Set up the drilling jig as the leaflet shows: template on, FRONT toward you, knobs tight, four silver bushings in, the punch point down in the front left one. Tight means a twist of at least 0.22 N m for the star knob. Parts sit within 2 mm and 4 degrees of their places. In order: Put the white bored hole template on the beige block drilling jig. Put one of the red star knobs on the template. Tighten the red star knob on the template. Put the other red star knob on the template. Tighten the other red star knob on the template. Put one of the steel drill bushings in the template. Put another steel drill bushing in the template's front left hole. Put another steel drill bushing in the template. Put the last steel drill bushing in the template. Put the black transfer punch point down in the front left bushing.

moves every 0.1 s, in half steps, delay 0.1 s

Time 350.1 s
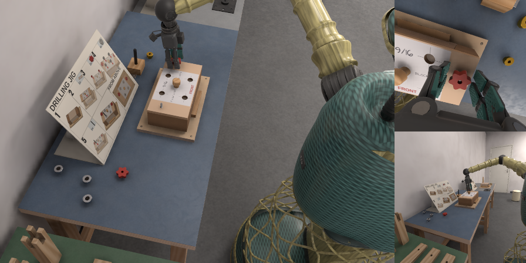C552 R499747533517599497510501599053e599659572

R500498498494390501500e501512504
R500498498492390500500
R500500498492392500500
R500498498492394500500e512514509
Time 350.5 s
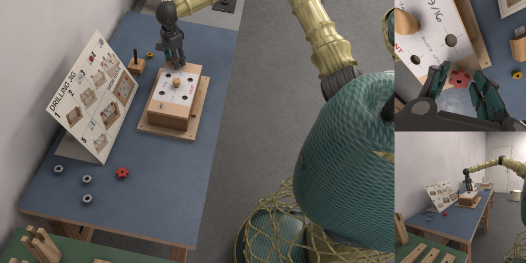C552 R499746533515599506434506575053e598661573

R502496498492394500500
R502498498491396502500e522520513
R502498498489398502500
R502498500490400500500e523526515
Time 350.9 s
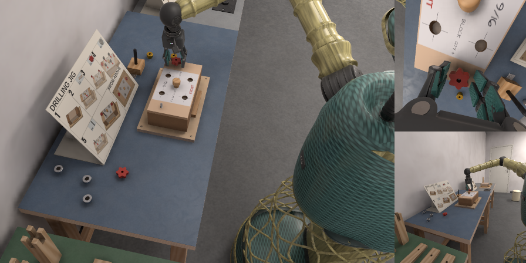C552 R499746532508599508400507504053e602664575

R500498498489400502500
R500500500489402502500
R500500500489402502500
R500498500489410502500e516524510
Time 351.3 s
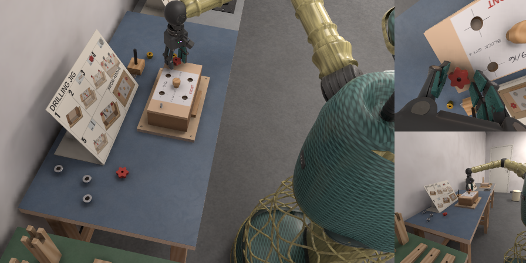C552 R499746533501600504425504435053e607669578

R500500498494444501500
hold
R500498498
R500498498500500500500
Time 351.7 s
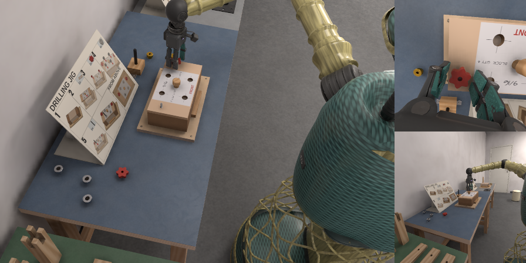C552 R499746533500600499459499409053e608672579

hold
hold
R500498498500500500460
R500498498500500500460
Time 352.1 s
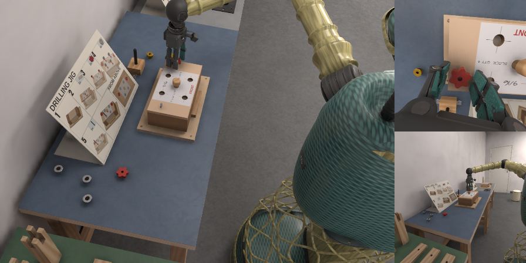C552 R499746533500600499459499409053e609672579

R500498498500500500460
R501500496500500500461
R501500496500508500500
R500500498500544500500
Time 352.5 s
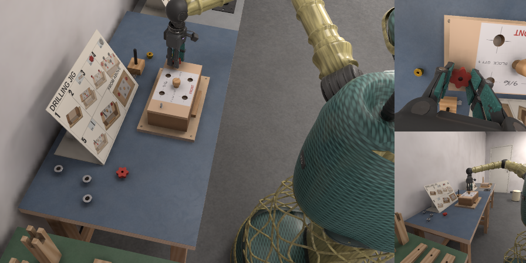C552 R499746533500600499459500409038e609672579

R500500498500582500500
R500500498500602500500e502498500
R498500498500606500500
R498500498500604500500
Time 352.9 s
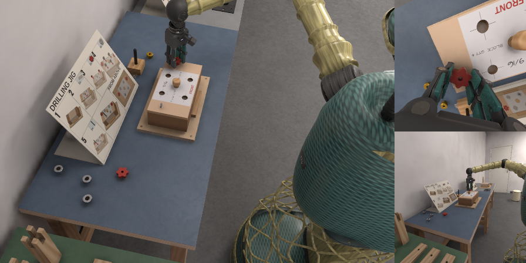C552 R499746533500600499420500441037e609671579

R498500498500604500500
R498500498500606500500e500494498
R498500498500606500500
R498500498500606500500e498494498
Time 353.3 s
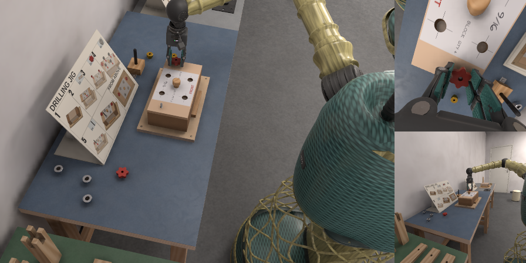C552 R500746533500600499401500515037e609669578

R498500498500604500500
R497500497500606500500e498498500
R497500497500606500500
R496500499500606500500
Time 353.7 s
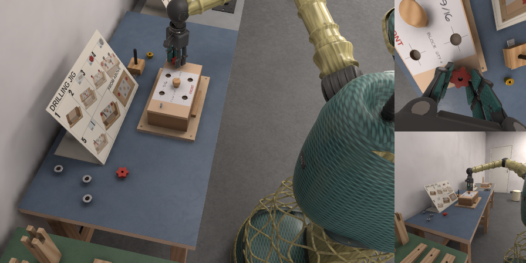C552 R500746533500600499441501580037e609669578

R496500499500606500500
R498500500500604500500e498492498
R498500500500604500500
R498500500500606500500e498494498
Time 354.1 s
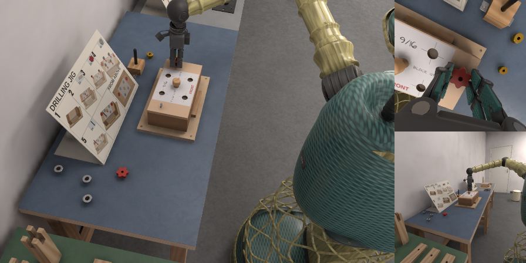C552 R500746533500600499515501599037e609666578

R498500500500606500500
R498500500500606500500
R498500500500606500500e497488495
R498500500500604500500
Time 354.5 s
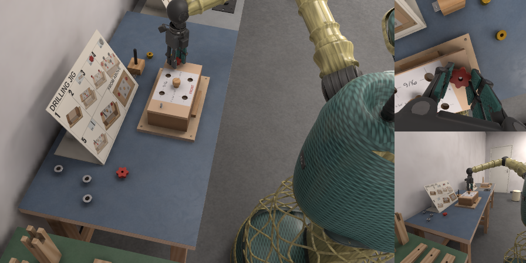C552 R500746533500600499581501559037e609664577

R498500500500604500500e498492498
R498500500500606500500
R500500500500604500500
R500500500500604500500e499488496
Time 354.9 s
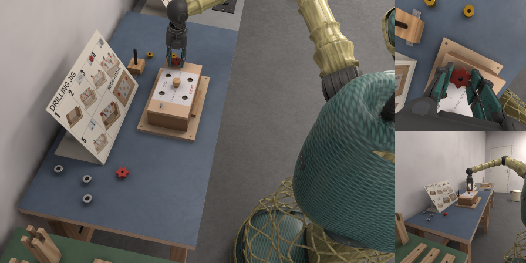C552 R499746532500600499599500484037e608661576

R500500500500604500500
R500500500500578500500
R500500498500536500500
hold
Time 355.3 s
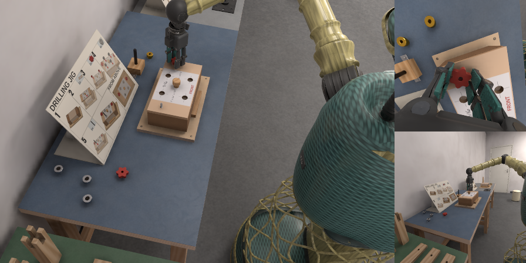C552 R499746533500600499565500424037e607658574

hold
R502500498500498500516
hold
hold
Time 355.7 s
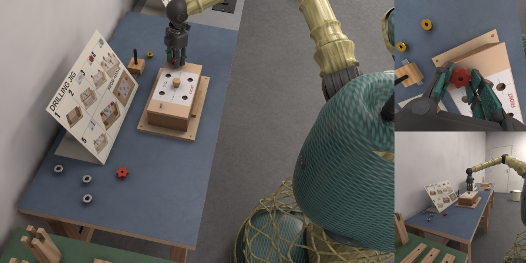C552 R499746533500600499562500422038e607657574

hold
R498498498500490500500
R500498498500452500500e501514504
R500498500500414500500
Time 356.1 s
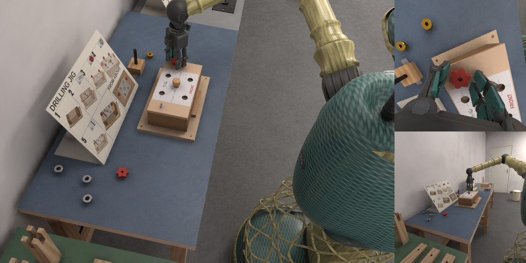C552 R499746532500600499565500424054e608657574

R502500500500400500500e503518507
R500498500500400500500
R502500498500400500500e503518507
R500498498500400500500
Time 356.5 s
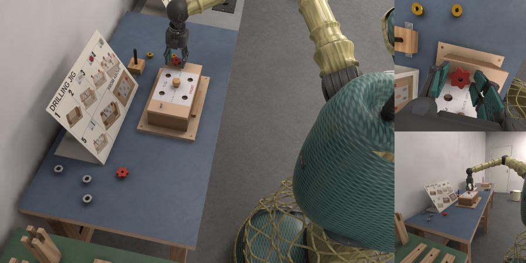C552 R500746533500600499598500483054e608661576

R500500500500398500500e503512505
R500500500500400500500
R502500500500400500500e503514505
R500498500500400500500
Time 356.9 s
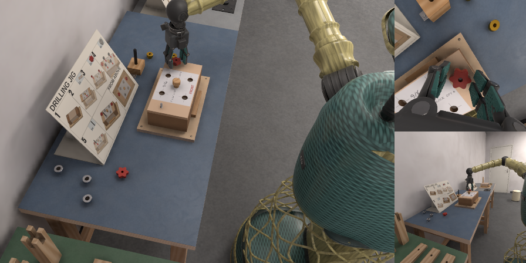C552 R500746533500600499584501555054e609664577

R500500500500400500500e501514504
R498498498502398500500
R500500498500398500500
R500498498500400500500e503512505
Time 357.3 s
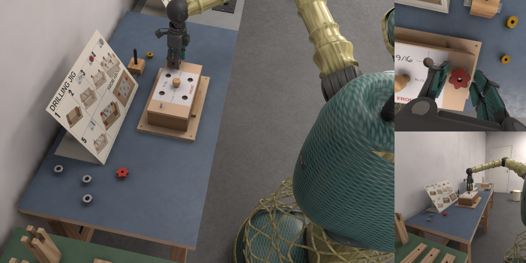C552 R500747533500600499522501597054e609666577

R500498500500400500500
R500500500500400500500
R498500498500400500500
R500498498500400500500e500510502
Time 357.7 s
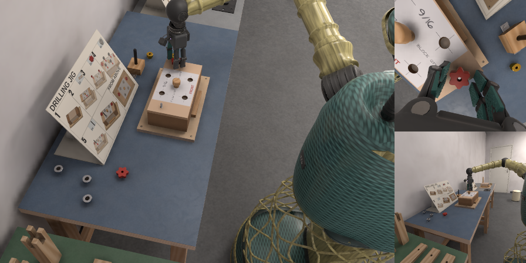C552 R499746533500600499449501586054e609668578

R500498498500400500500
R500500500500400500500
R498498498500400502500e502508502
R499498496500400502500
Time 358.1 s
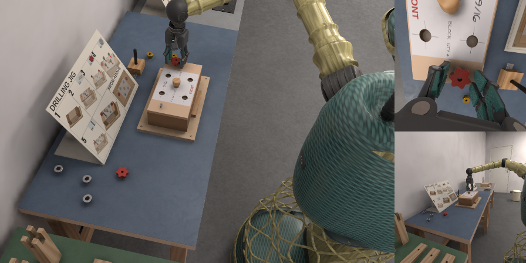C552 R499746533500600499404500528054e609669578

R500500498500398500500e500508502
R500500498502398500500
R500500498500400500500e502508502
R500498498500400500500
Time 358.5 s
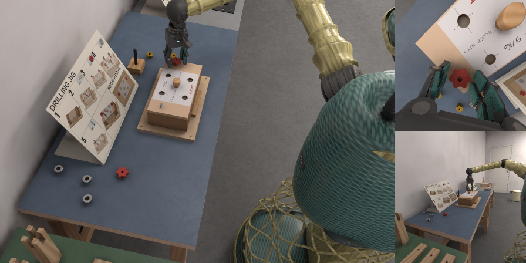C552 R499747533500600499411499454054e609671579

R502498498500400500500
R500500498500426500500e502508502
R500500498500468500500
hold
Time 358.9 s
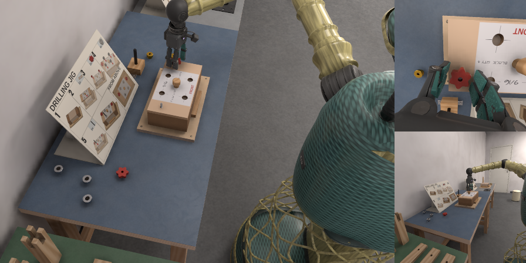C552 R499746533500600499460499408054e609672579

R500498498500500500500
hold
R500498498500500500460
R500498500500500500460
R500498500500500500460
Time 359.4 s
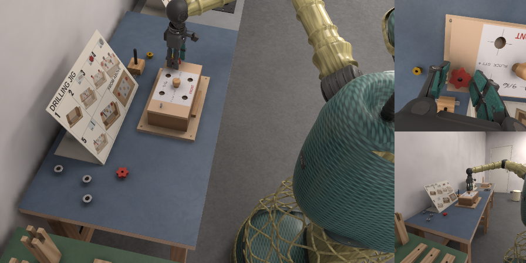C552 R499746533500600499463499407050e609672579

R500498498500500500462
hold
R500500498500526500500
R500500498500568500500
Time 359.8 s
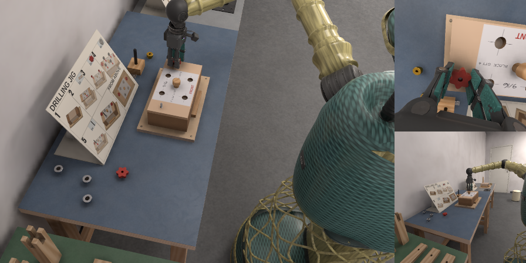C552 R499746533500600499463499407037e609672579

R500500498500594500500
R500500498500600500500e500498500
R500500498500600500500
R500500498500600500500
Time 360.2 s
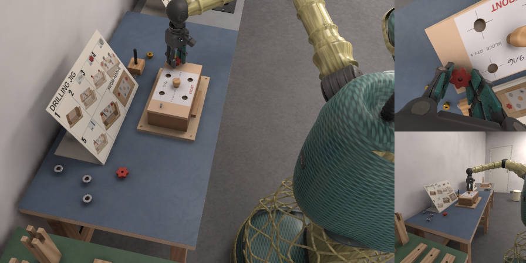C552 R499746533500600499417499445037e609671579

R498500498500600500500e498494498
R498500498500600500500
R498500498500602500500e497494497
R498500498500600500500
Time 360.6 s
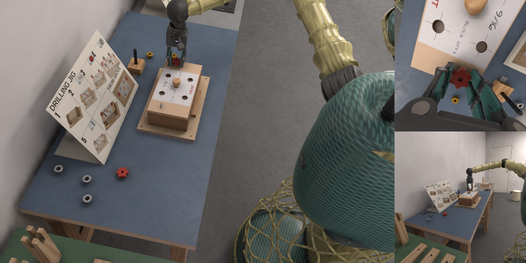C552 R500746533500600499401500517037e609670579

R498500498500600500500e497494497
R498500500500600500500
R498500500500602500500e498494498
R498500500500602500500
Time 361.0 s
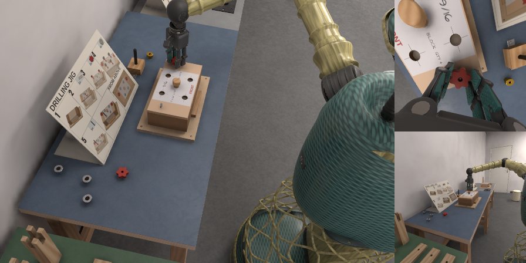C552 R500746533500600499440500580037e609668578

R498500500500600500500e497492497
R498500500500600500500
R498500500500602500500e498494498
R498500500500602500500
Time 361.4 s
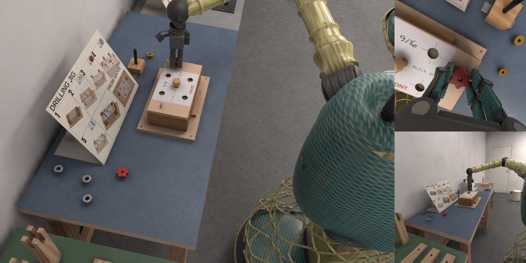C552 R500747533500600499512501599037e609666578

R498500500500600500500
R498500500500600500500e498490498
R498500500500600500500
R498500500500602500500e498492498
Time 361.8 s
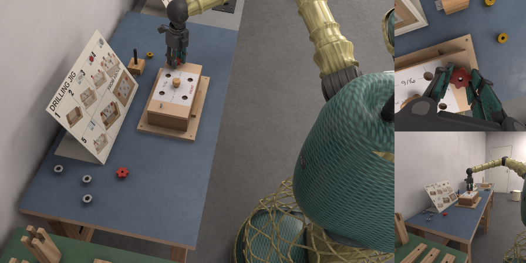C552 R500747533500600500577500564037e608664577

R498500500500602500500
R500498500500600500500
R500498500500600500500e499488496
R500498500500602500500
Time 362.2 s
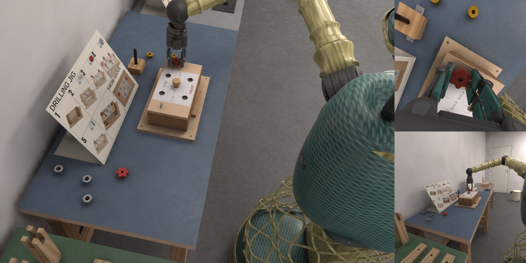C552 R500747533500600499600500493037e608661576

R500498500500604500500e499488496
R500498500500594500500
R500498500500556500500
hold
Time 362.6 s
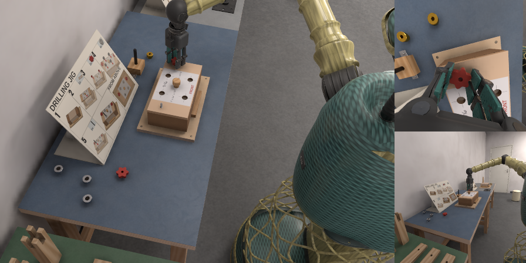C552 R499747533500600499569499427037e608659575

hold
R500498500500500500516
hold
hold
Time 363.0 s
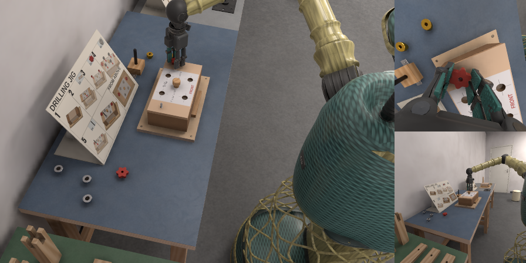C552 R499747533500600499562499422038e608658575

hold
hold
R500500498500472500500e501510504
R500500498500430500500
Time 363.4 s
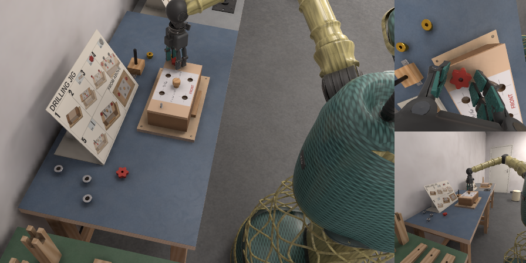C552 R499747533500600499562499422054e608658575

R502500498500404500500e503518507
R500498498500398500500
R500500500500398500500e501514504
R500498500500398500500
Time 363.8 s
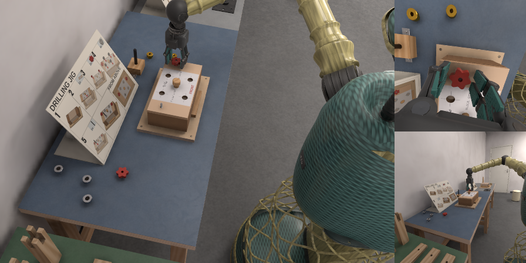C552 R500747533500600499596499473054e608661576

R500498498500400500500e501514504
R500498498500400500500
R500500498500400500500e501512504
R500500500500400500500
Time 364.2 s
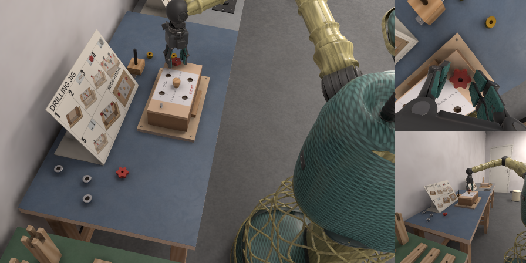C552 R499746533500600499588500547054e608664577

R500500500500400500500e503514505
R500498498500400500500
R500500498500400500500
R500498498500400500500e501512504
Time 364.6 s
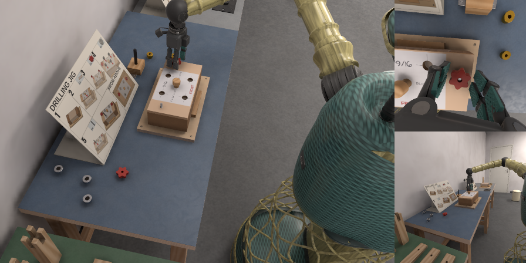C552 R499747533500600499531501595054e609666577

R500498498500398500500
R500500500500400500500
R500500498500400502500
R500498498500400502500e503510503
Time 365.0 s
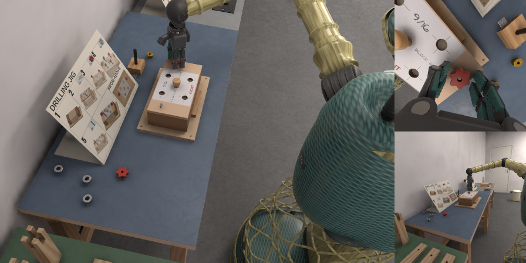C552 R499747533500600499458501591054e609668578

R500498498500400500500
R500500500502400500500e498510502
R498498498502398500500
R500498498500400500500
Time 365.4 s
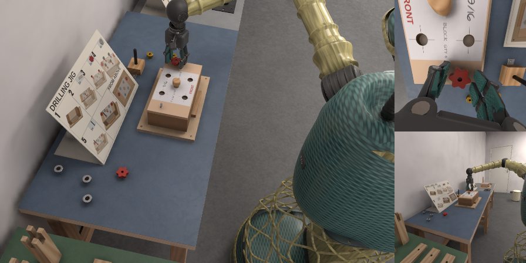C552 R499747533500600499407500537054e609670578

R500498498500400500500e500510502
R500500498500400500500
R500500498500400500500
R500498498500398500500
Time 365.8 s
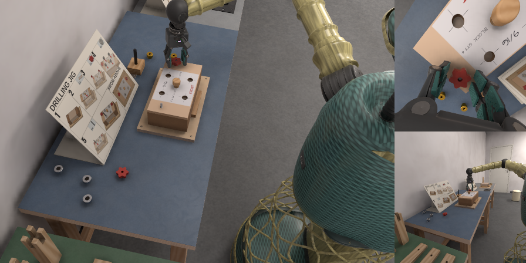C552 R499747533500600499407499463054e609671579

R500498498500398500500e500510502
R500498498500410500500
R500502500500446500500
hold
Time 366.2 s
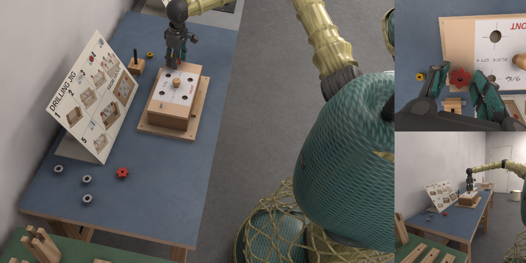C552 R499747533500600499456499410054e609672579

R500498498
hold
hold
R500498498500500500460
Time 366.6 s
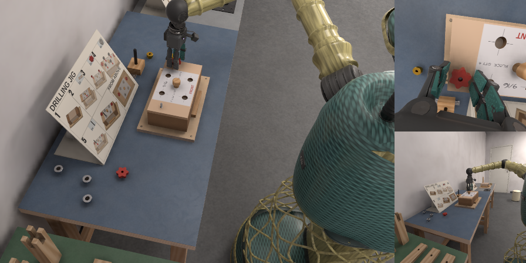C552 R499747533500600499463499407054e609672579

R500498498500500500460
R500498498500500500460
R500500498500500500490
R500500498500500500490
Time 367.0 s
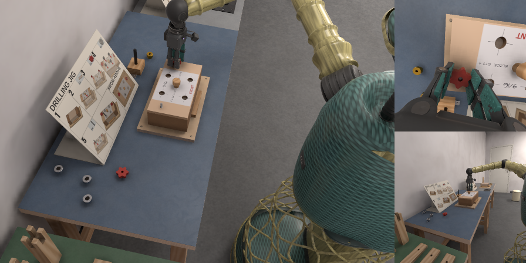C552 R499746533500600499463499407038e609672579

R500500498500526500490
R500500498500568500500
R500500498500592500500e500498500
R500500498500598500500
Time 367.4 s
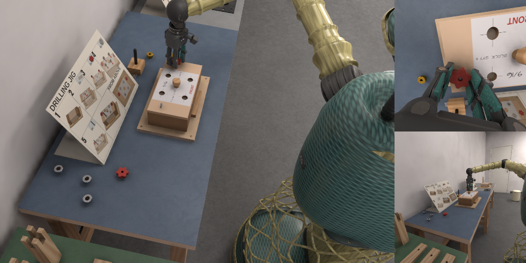C552 R499746533500600499435499424038e609671579

R500500498500600500500
R500500498500602500500e498494498
R500500498500602500500
R500500498500600500500e497494497
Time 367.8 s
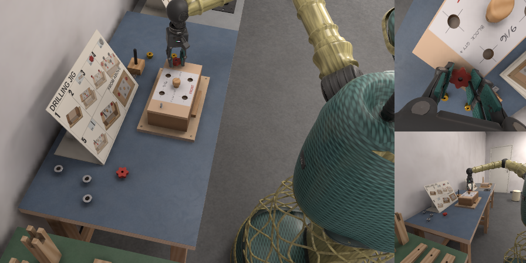C552 R500747533500600499401500489037e609670579

R500500498500600500500
R498500498500602500500e497494497
R498500498500602500500
R498500498500600500500e497494497
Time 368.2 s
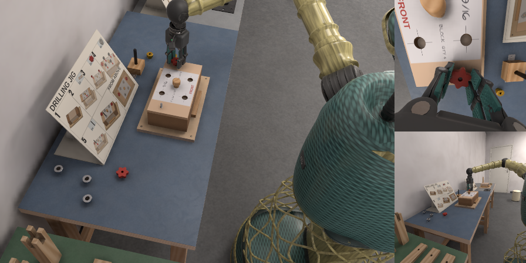C552 R500747533500600499420500561037e609669578

R498500498500600500500
R498500500500602500500e497494497
R498500500500600500500
R498500500500600500500e498492498
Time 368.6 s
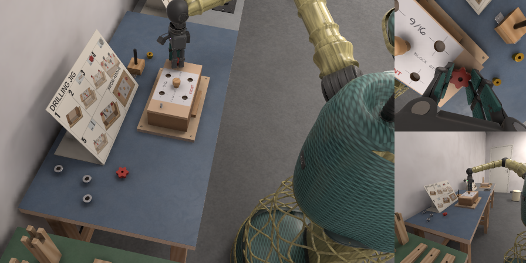C552 R500747533500600500484500599037e609667578

R498500500500602500500
R498500500500602500500e498492498
R498500500500600500500
R498500500500600500500e498492498
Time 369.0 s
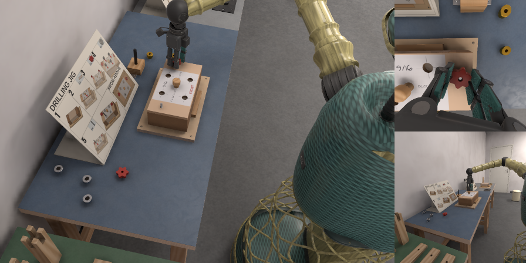C552 R500747533500600499556500583037e609665577

R498500500500600500500
R498500500500600500500e500492498
R498500500500602500500
R500500500500602500500
